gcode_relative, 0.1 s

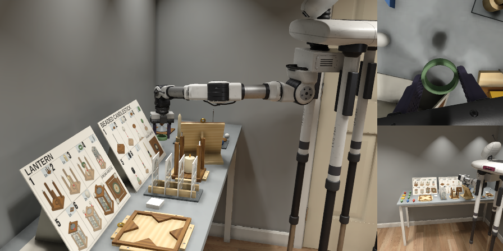R 814 -253 74, 1 0 -100, -99 -14 -1, 56. Base. Camera 923 1584 672, -13 -95 -28, -99 12 3

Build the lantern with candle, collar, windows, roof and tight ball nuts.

G91 G1 X-7.4 Y5.7 Z24.8 A-0.1 B-0.1 C3.1 S50.3
